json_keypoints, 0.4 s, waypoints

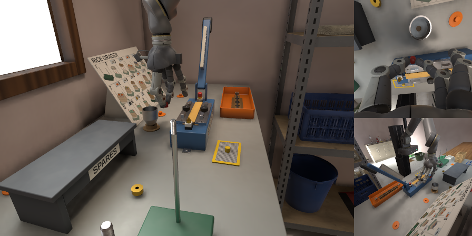R 604 -294 129, 0 0 -100, -34 -94 0, 12, tips 0 -19 175, 30 95 176, 0 16 177, -30 100 174. Base. Camera 482 397 356, 11 -91 -39, -99 -11 -4
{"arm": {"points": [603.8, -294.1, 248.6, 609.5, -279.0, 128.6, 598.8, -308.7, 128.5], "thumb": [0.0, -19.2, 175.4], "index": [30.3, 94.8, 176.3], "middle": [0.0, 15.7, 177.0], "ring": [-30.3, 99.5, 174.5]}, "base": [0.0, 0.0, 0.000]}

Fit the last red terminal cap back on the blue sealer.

{"arm": {"points": [585.8, -277.7, 268.5, 592.7, -269.6, 148.5, 580.5, -285.4, 148.4], "thumb": [0.0, -12.4, 173.1], "index": [30.3, 95.0, 176.3], "middle": [0.0, 6.1, 173.3], "ring": [-30.3, 96.5, 176.0]}}
